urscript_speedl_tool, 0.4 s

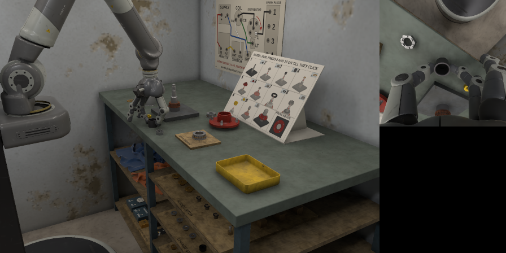R -157 454 1323, 0 100 0, -84 0 54, 32, tips 0 -30 175, 30 95 176, 0 25 178, -30 95 176. Base. Camera 484, 0 35 94, 100 1 0

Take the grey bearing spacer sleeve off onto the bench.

speedl(in_tool([0.000, 0.000, 0.000, 0.00, 0.00, 0.00]), a=5)
rq_move(190)
set_thumb([0.000, -0.046, 0.012])
set_index([0.000, 0.000, 0.000])
set_middle([0.000, 0.067, 0.021])
set_ring([0.000, 0.000, 0.000])
set_base([0.000, 0.000, 0.000])
